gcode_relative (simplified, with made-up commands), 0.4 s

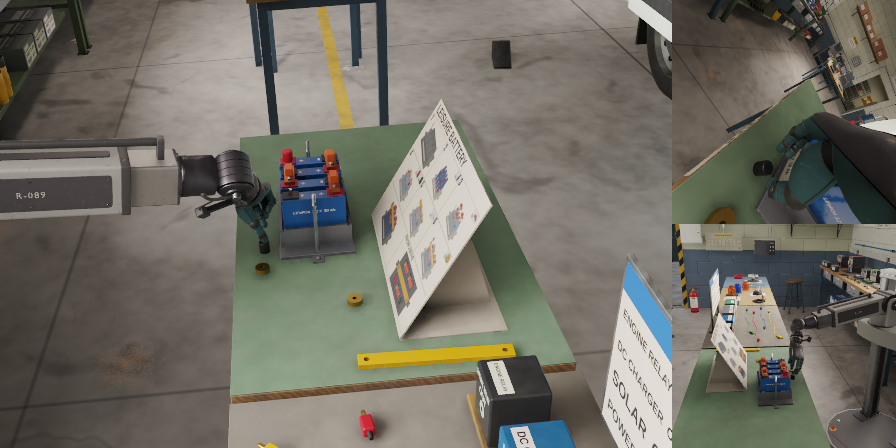R 649 -5 52, 29 -9 -95, 26 97 -1, 36, tips 14 22 122, 24 73 123, 6 73 123, -9 31 78, -18 32 70. Base. Camera 160 -1337 949, 38 76 -54, 88 -47 -5

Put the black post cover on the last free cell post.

G91 G1 X-0.7 Y0.0 Z-24.8 A0.2 B-0.1 C0.0 S26.1
M100 (thumb) 0.9 6.0 0.5
M100 (index) 0.1 -2.6 0.1
M100 (middle) 0.2 -4.8 0.0
